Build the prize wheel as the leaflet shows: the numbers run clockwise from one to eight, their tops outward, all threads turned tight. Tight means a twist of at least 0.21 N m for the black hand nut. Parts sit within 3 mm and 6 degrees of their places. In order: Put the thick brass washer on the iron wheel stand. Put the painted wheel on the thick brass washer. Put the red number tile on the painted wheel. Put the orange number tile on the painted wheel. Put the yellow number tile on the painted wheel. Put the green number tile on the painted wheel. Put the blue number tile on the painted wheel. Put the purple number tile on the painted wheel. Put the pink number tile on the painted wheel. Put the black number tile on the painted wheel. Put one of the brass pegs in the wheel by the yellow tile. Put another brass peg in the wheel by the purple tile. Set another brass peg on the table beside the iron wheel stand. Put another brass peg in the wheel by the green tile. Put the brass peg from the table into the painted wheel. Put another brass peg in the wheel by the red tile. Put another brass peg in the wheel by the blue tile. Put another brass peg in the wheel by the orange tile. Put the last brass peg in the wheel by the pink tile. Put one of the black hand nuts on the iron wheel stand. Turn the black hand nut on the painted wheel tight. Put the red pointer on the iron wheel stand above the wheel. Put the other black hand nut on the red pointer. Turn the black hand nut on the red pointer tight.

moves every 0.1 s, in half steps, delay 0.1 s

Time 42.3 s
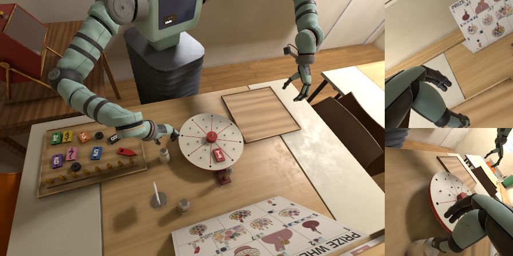C556 R482646334501600500589499546039t513513605i518565605m503565605e403605363 L609626384474596487459501591059t513496605i518425605m504425605e605560480

R382524521503490501500
R383524520501488502500
R383526520499488503500
R382526521501490502500
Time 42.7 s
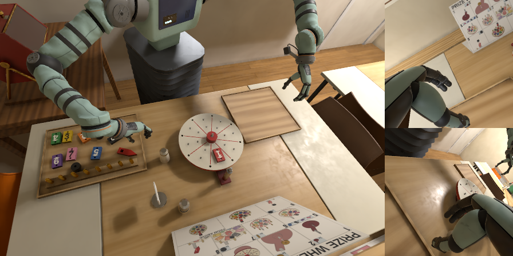C556 R457651338501600500585499553039t513513605i518565605m503565605e386600373 L609626384474596487459501591059t513496605i518425605m504425605e605560479

R381524520501490502500
R381524520499490503500
R382524521499490503500
R383524520501490502500
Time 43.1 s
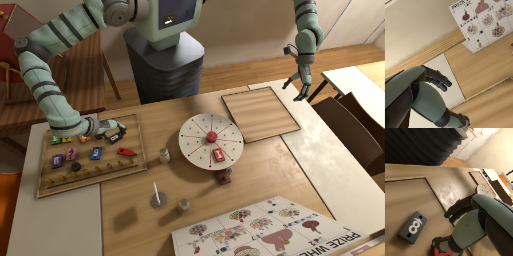C556 R431656342501600500581499559039t513513605i518565605m503565605e375596385 L609626384474596487459501591059t513496605i518425605m504425605e605560479

R383524520501490502500
R386524521501490502500
R406520518499492503500
R428516514499494503500
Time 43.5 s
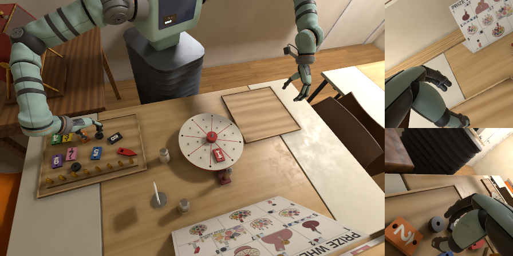C556 R407660347501600500576499565039t513513605i518565605m503565605e369594394 L609626384474596487459501591059t513496605i518425605m504425605e605560479

R459510509
R486504504
hold
hold
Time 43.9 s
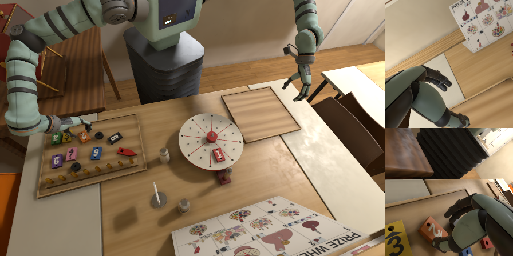C556 R397662348500600500574500567039t513513605i518565605m503565605e368594396 L609626384474596487459501591059t513496605i518425605m504425605e605560479

R498516501t500498500i500502500m500502500
R498530501
R501532502
R501528502
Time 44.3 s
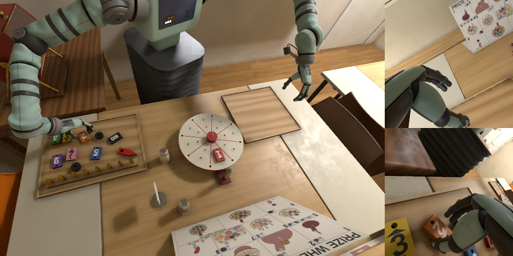C556 R397666348500600500574500567042t512512605i518567605m503567605e369596396 L609626384474596487459501591059t513496605i518425605m504425605e605560479

R501516502
hold
hold
Rt500503500i500497500m500497500
Rt500506500i500495500m500495500
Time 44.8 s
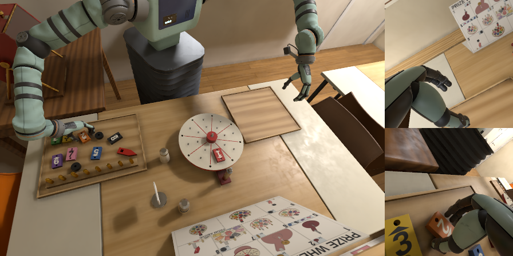C556 R397669348500600500574500567043t512512605i518567605m503567605e370598396 L609626384474596487459501591059t513496605i518425605m504425605e605560479

hold
Rt500505500i500495500m500495500
Rt500505500i500495500m500495500
Ri500495500m500495500
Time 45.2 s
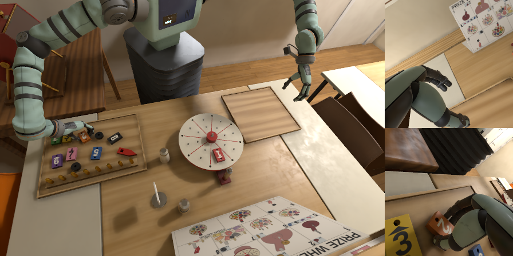C556 R397669348500600500574500567031t513517605i518561605m503561605e370598396 L609626384474596487459501591059t513496605i518425605m504425605e605560479

Rt500501500i500499500m501500500
Rt501512497i500494499m500497499
Rt502523493i499487497m500494498
Rt503530489i499482494m500490497
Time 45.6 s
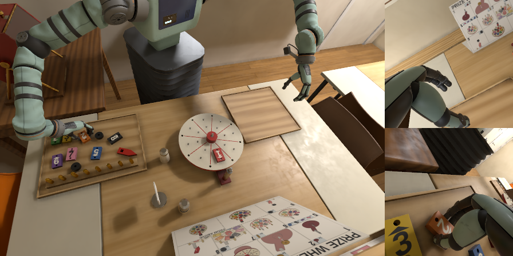C556 R397669348500600500574500567028t513519605i518560605m503560605e370598396 L609626384474596487459501591059t513496605i518425605m504425605e605560479

Rt503528490
Rt503528489i500480493m501488496
hold
hold
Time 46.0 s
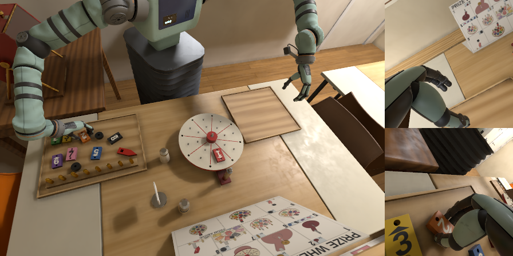C556 R397669348500600500574500567026t513521604i518559605m504559605e370598396 L609626384474596487459501591059t513496605i518425605m504425605e605560479

R498494501
R501482502
R512466500500502500500
R527456498500508500500
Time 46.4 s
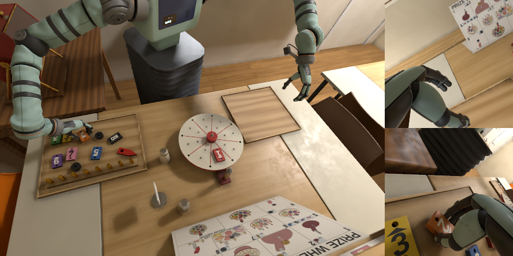C556 R397666348500600500575500567026t513520604i519559605m504559605e369597396 L609626384474596487459501591059t513496605i518425605m504425605e605560479

R552458494500516500500
R578464489500522500500
R599472486502526499500
R612478483501530497500e514510477
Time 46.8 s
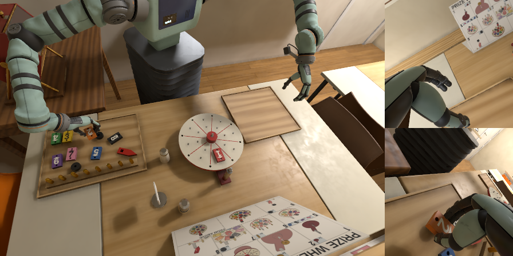C556 R411657346499600500583501556026t513520604i519559605m504559605e368592395 L609626384474596487459501591059t513496605i518425605m504425605e605560479

R618480481499532498500e518516475
R619480483499534498500e522512468
R619480483498534497500
R618480481498532497500
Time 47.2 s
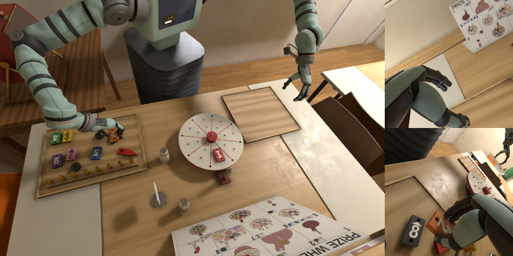C556 R436652342499600500594501535026t513520604i519559605m504559605e373594388 L609626384474596487459501591059t513496605i518425605m504425605e605560479

R619480480498532497500
R621480482498534497500
R621480482500534496500
R619480483500534496500
